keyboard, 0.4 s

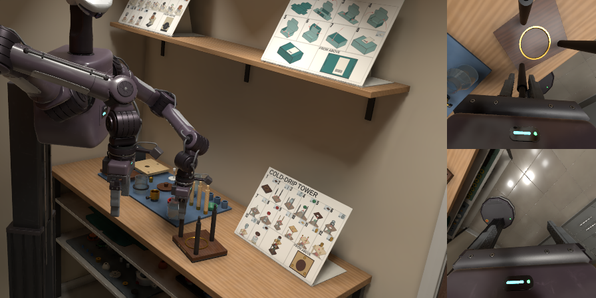R -206 581 1182, 0 100 0, -2 0 -100, 110. L -68 876 1724, 1 100 0, -10 0 -100, 29. Base. Camera 997, 3 33 94, 100 -10 0

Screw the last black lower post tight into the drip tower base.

L> f1 s1 q13 x29
